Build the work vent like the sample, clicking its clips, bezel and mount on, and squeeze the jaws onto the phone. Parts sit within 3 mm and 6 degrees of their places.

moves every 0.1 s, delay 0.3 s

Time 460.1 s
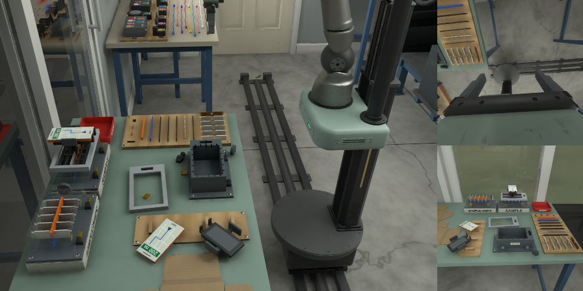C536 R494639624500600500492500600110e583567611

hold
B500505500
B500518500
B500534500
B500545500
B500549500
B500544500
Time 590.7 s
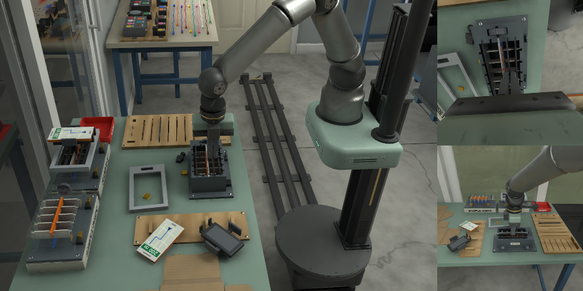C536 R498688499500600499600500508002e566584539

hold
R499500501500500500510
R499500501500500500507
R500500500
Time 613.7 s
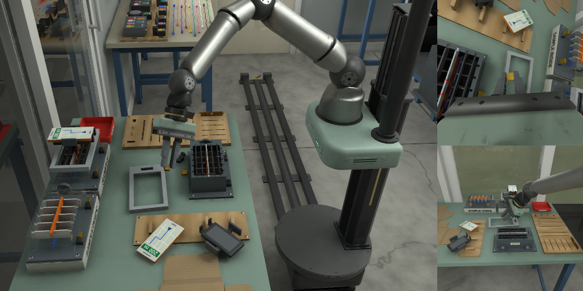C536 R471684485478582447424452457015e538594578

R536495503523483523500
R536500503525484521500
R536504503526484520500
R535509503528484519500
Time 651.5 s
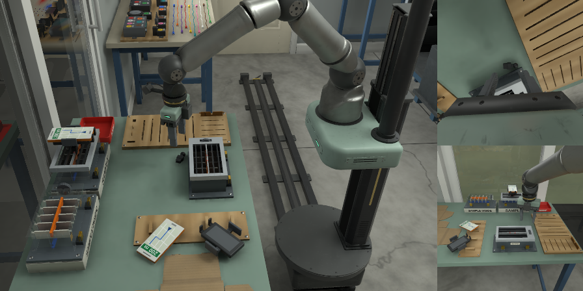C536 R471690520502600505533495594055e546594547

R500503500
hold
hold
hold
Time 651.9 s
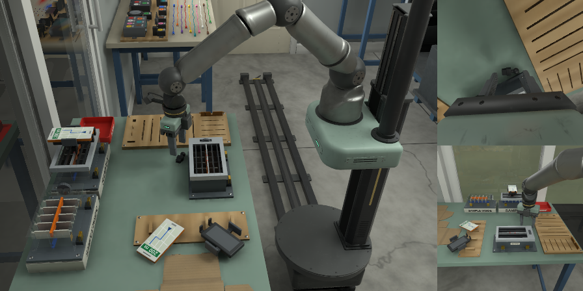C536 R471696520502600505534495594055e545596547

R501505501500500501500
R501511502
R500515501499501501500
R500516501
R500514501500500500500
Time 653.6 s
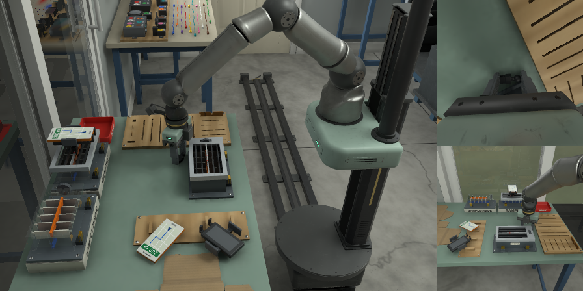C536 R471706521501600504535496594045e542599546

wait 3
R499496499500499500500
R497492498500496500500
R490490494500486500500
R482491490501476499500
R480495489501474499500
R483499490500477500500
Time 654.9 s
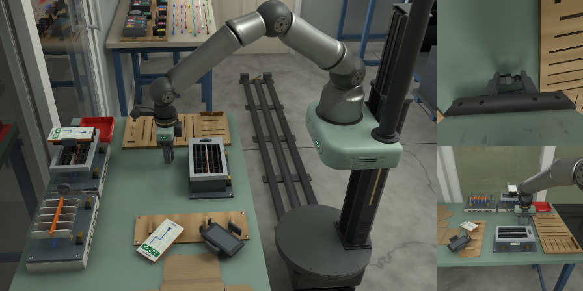C536 R463702516500600505494495600045e537605546

hold
hold
hold
R501502500
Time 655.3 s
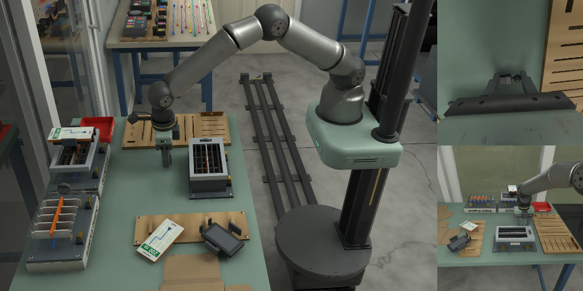C536 R462704515500600505493495600045e536606546

R501503500500500499500
R500504500
R500504500
R501503500500500499510
R501502500500500499508
hold
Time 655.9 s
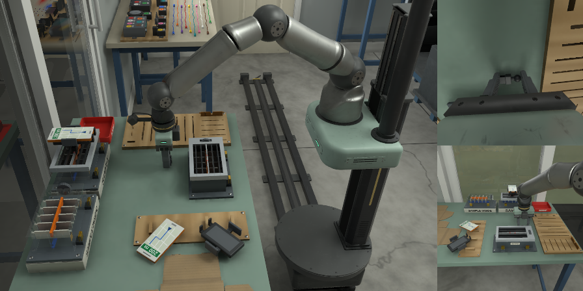C536 R462705515501600505492495600045e536607546

hold
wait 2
R500497500
R500491500
R499482499
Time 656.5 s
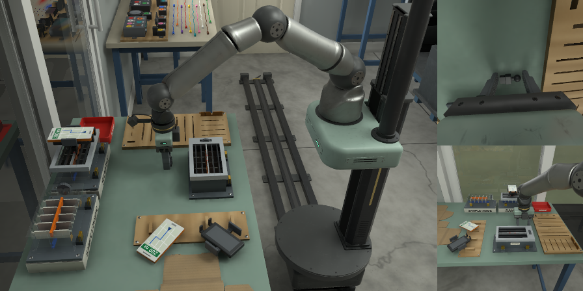C536 R463706515501600505492495600053e536607546

R500478500498503500494
R501484502493513498500
R501493505488523495494
R500499506484528493500
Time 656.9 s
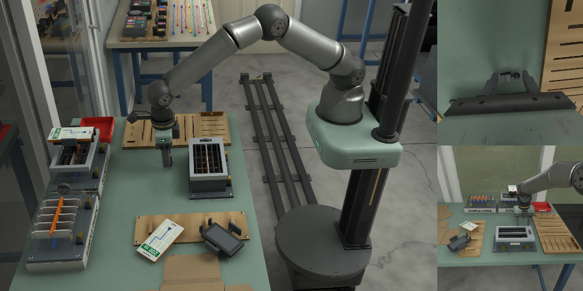C536 R462700515501600505493495600049e537604547

R501500506483530493495
R501500506483530492500
R500500506484529490497
R500499507484528488500
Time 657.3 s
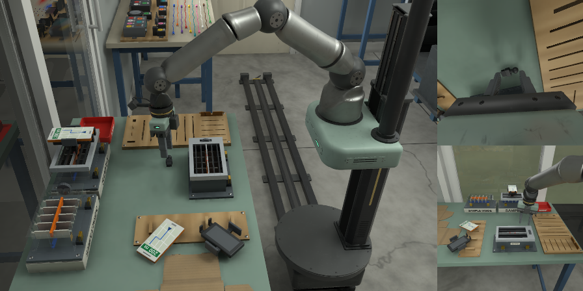C536 R463697517507598484528513595036e536602556

R501499506484527487500
R501499506484526485500
R500498507484526483500
R500498507484525481500
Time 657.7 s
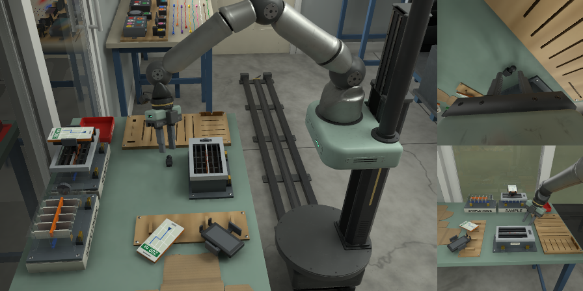C536 R463697520509590457569525568033e534601567

R500498507484524481500
R500500505485521482500
R500502502488517485500
R500504497493510492500
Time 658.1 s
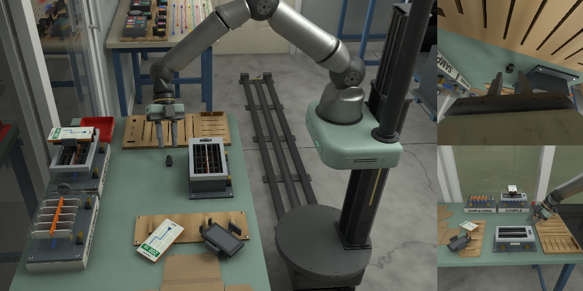C536 R463696523509574433594515530033e531603578

R501506493498504497500
hold
R500501498
hold
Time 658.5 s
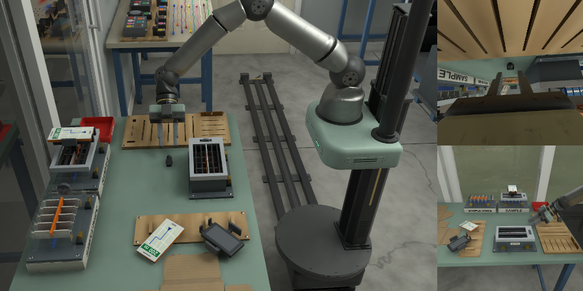C536 R463698523506562422600500508033e529605582

hold
hold
R501504495
R501507490501499500500
R501509488
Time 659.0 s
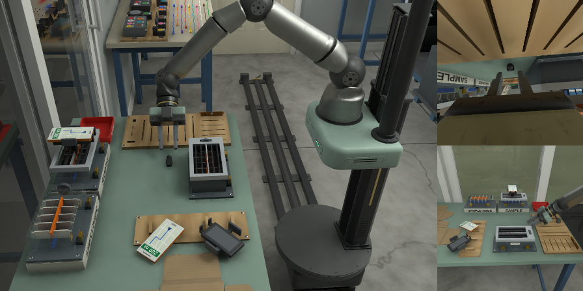C536 R463698522506562422600500507033e529605582

R501510488
R501510489
R501508490
R501504494
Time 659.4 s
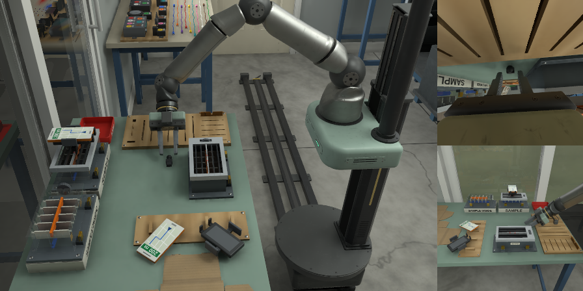C536 R464702517507563422600500508033e528608579

R500502496
R500501498
hold
R500501500500500500467
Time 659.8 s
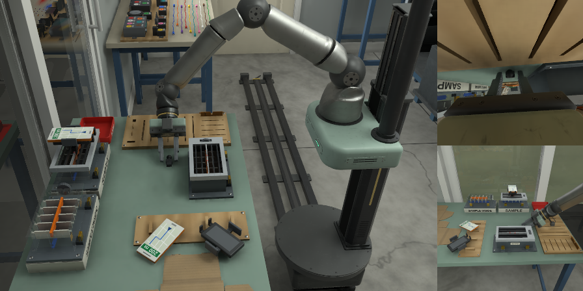C536 R464704514507563422600500508033e527609578

hold
hold
hold
hold
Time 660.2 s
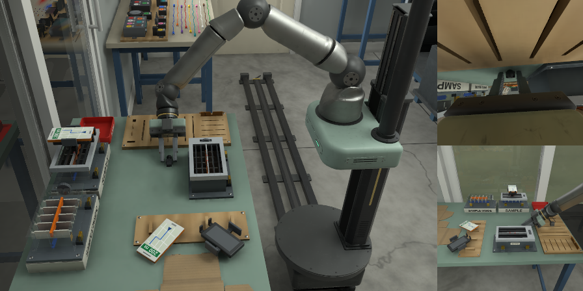C536 R464704514506563422600500508019e527609578

hold
R502495499500499501500
R503488498502498504500
R508476496507494514500
R514467493511489524500
R518462490514486528500
R517464490515485529500
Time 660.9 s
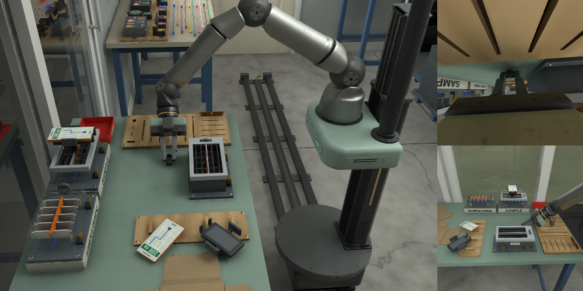C536 R465701514505565424599505511019e531603577

R518468490516484529500
R518472491517484527500
R518477491519483525500
R517483491521482524500
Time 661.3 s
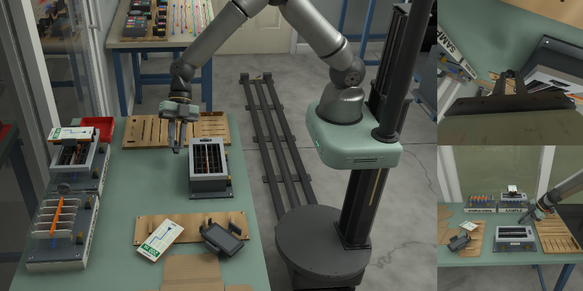C536 R472685509489578438584541536019e550584571

R518489491522482523500
R518493491523482521500
R518498492525482519500
R518503492526482517500
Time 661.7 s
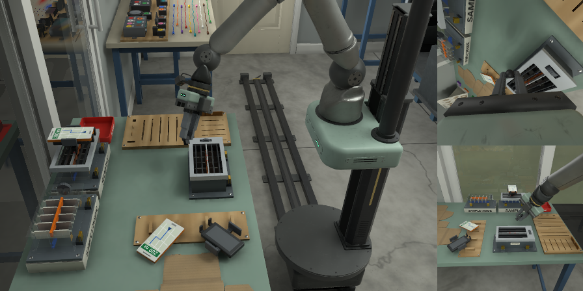C536 R480676505471586457551552569019e567575564

R518507492526482515500e524500471
R517509492526483514500e523503469
R514512494522486512500
R511513494517489509500
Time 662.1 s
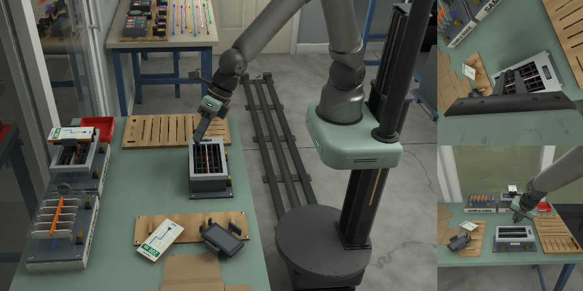C536 R489676502455587479515530594019e579573552

R506513497511494505500
R502510499
R500506501
R500503500500500500500
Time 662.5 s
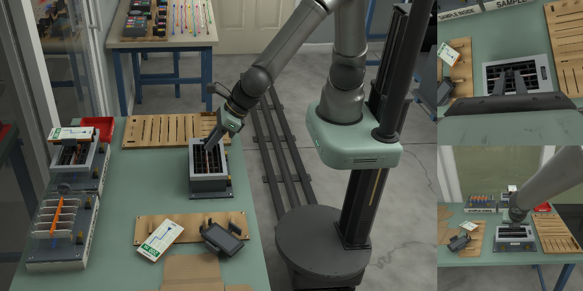C536 R494681499444583495493502600019e586576540

hold
R500500500
hold
hold
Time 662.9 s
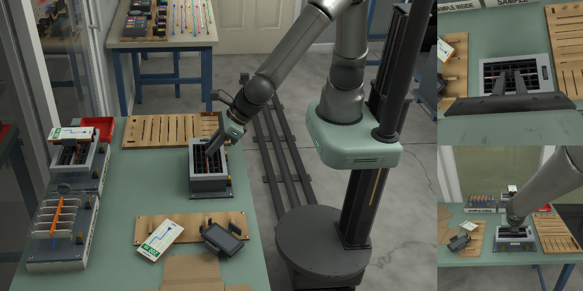C536 R494683499443582496493500600019e587576538

R499502500500500502500
R498504500499499503500
R499505500
R500505501500500501500
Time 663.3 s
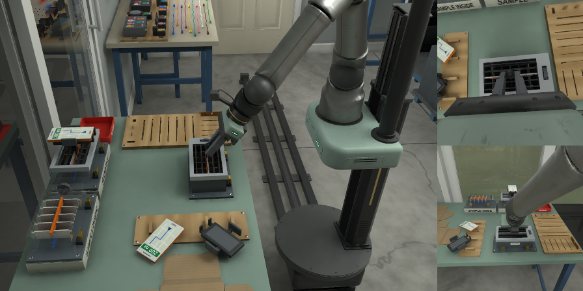C536 R494683499443582496493500600019e587577537

R500506500
R500505500
hold
hold
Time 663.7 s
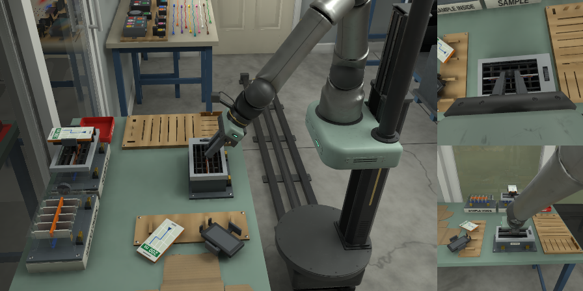C536 R494685499441580495492500600019e588578534

hold
hold
R500503499
R499507499500500499500
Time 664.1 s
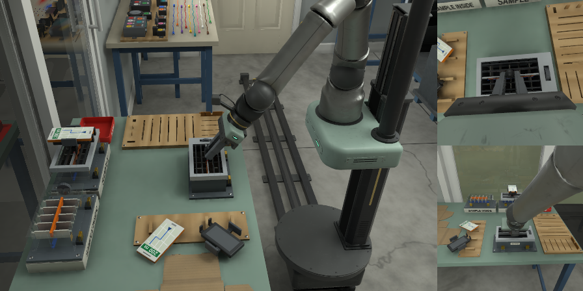C536 R494686499441580495492500600019e588578534

R498509500
R498511501500500498500
R498514501501500497500
R497515500
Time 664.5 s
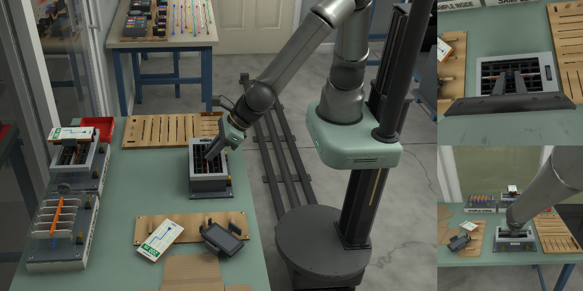C536 R494687499441580495492500600019e587579533

hold
hold
R498509500
R500504500500500499500
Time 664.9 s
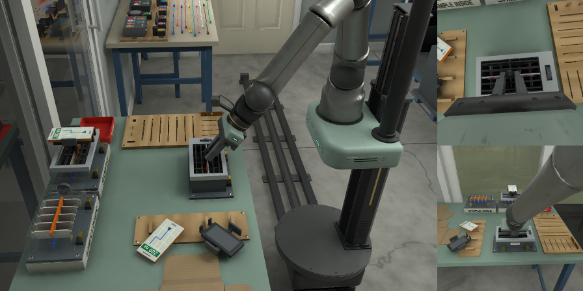C536 R494687499441581495492500600019e586579533

R500501500500500500500
R501499500500500501500
hold
R501498500
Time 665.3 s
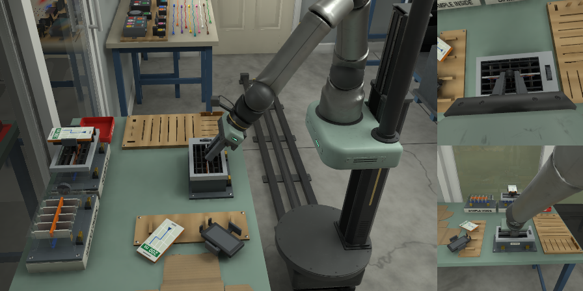C536 R494687499441581495492500600019e587579534

hold
hold
R501499500500500500510
R501500500
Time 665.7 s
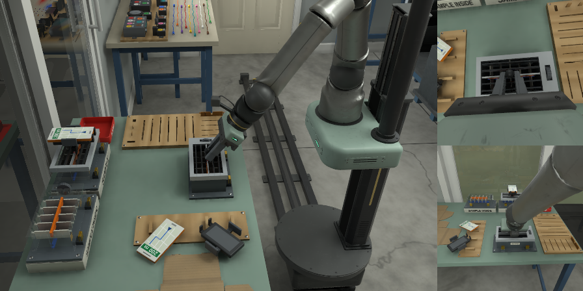C536 R494687499441581495492500600019e587579534

hold
hold
hold
hold
hold
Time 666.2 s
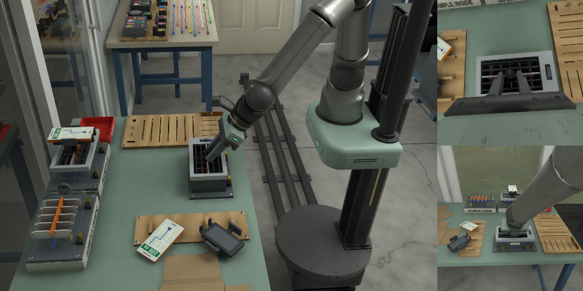C536 R494687499441581495492500600029e587579534

R501498500
R503495501
R507490501
R510485500
R508478499501499500500
R505474496502497499507
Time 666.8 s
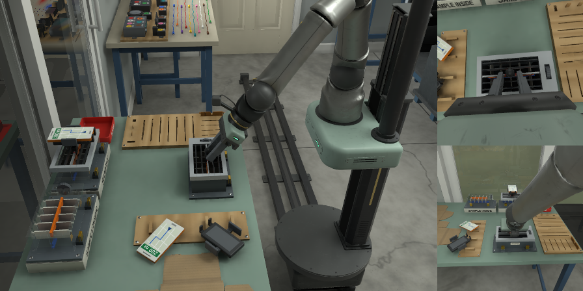C536 R495686499441581495492500600029e589577536

R503483486508488497500
R503496474514478494512
R502504467517473493500
R503507465517471493505
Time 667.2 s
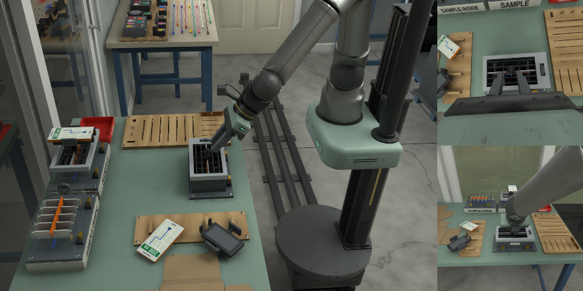C536 R499676498442582495487497599036e590573543

R504508464517469493500
R503508464517469493500
R503507465516469493500
R504508465515468492500
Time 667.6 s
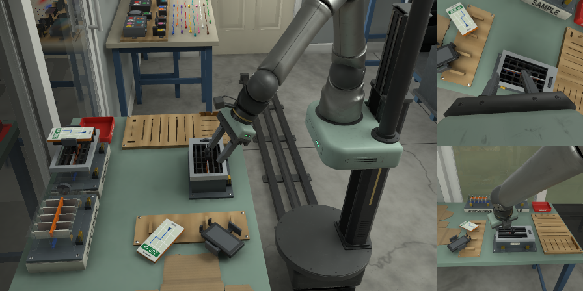C536 R500678483453588495447477582048e580578539

R503508465513467492500
R503507465512467492503
R504507465511467492500
R504507465510467492500
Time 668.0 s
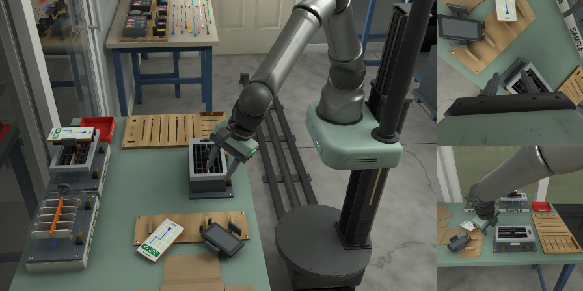C536 R501681468466594498414470541048e569586533

R503508465509466492500
R503507465507466492500
R503507465506466491500
R504507465506467491500
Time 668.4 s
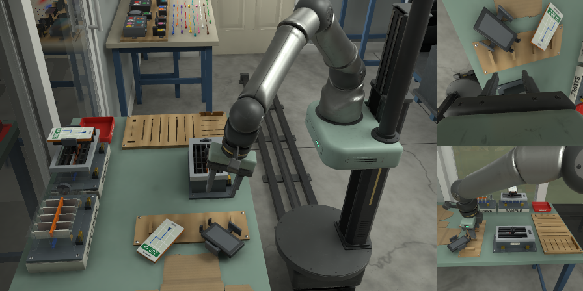C536 R503684452479598500403479489051e558600525

R503508469505470493500
R502509474503475494500
R501509484502484496500
R500512494501493498500
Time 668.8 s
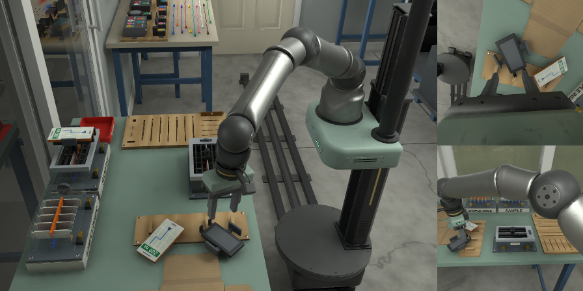C536 R505687437492600502419495441051e552620513

R500507499
hold
hold
hold
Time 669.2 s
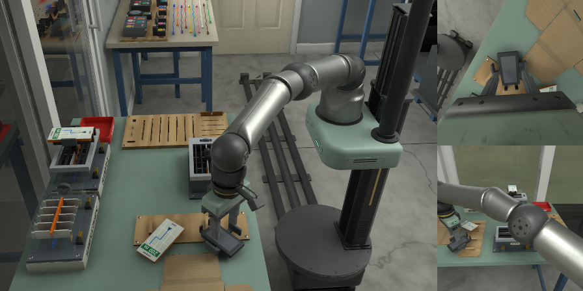C536 R505692432497600504433501426051e552632507

hold
R500504501501500501500
R500508502
R500511502501500501500
R499513502501500501500
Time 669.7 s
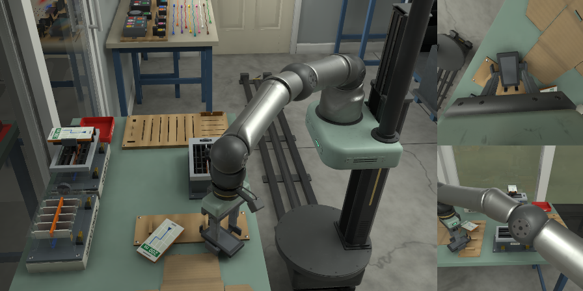C536 R505692432497600504433501426051e553632507

R499512501
R499508501500500500507
hold
R500501500
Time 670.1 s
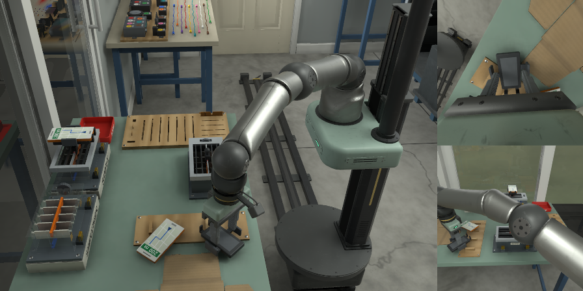C536 R505697432495600506433501426051e552632508

hold
hold
hold
R500501500
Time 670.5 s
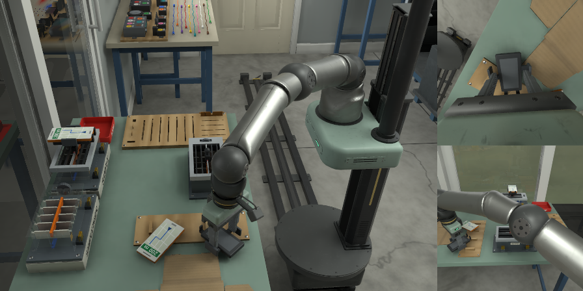C536 R505699433495600505433501426058e552632508

R500503500
R500504500
R500504500
hold
R500501500
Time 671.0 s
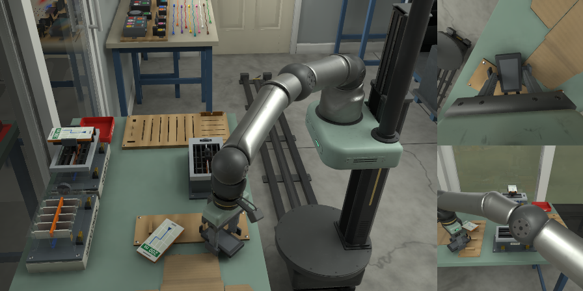C536 R505700433495600505433501426058e552632508

R500501500500500500506
hold
hold
hold
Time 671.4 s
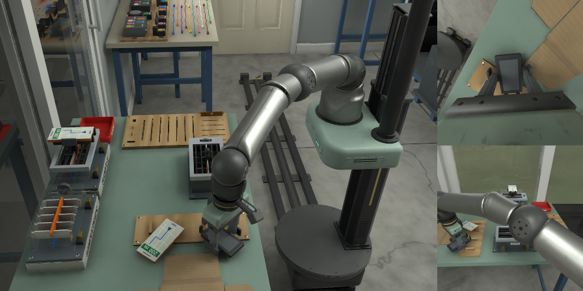C536 R505700433495600505433501426060e552633508

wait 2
R500495500
R500488502500502500500
R499481510500510501500
R497478520499520501500
R495480529498528500500
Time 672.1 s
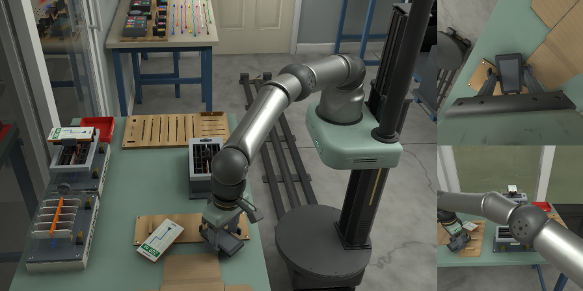C536 R505698433495600505432501427060e552631508

R494483535498534500500
R494485537498537501500
R495486536498537501500
R494486537498537500500
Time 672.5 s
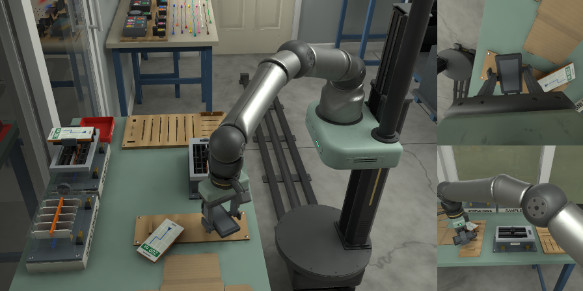C536 R503690445496600505409499459060e551615518

R493486537499537500500
R494485537499537500500
R494485537499537500500
R494485537499537500500
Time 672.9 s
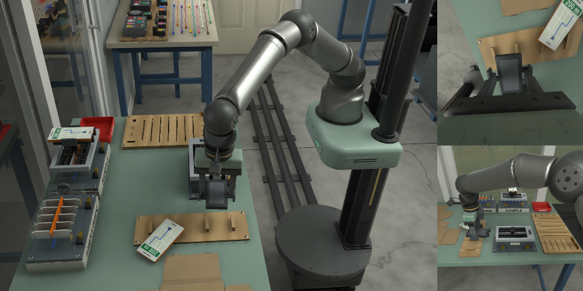C536 R500683461498600503401497515060e553600529

R494486536499537500500
R494486536499537500500
R494486537499537500500
R494486537499537500500
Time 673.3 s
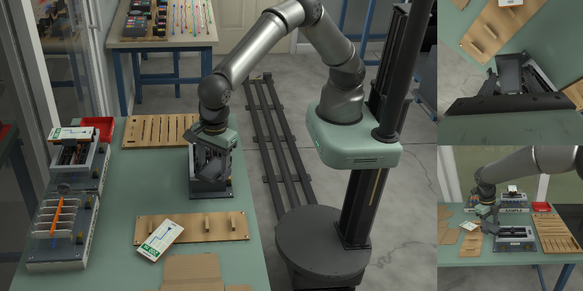C536 R498677477499600502425498566060e557590538

R494487535499536500500
R496492529499529500500
R497498521500521500500
R498503511500512500500
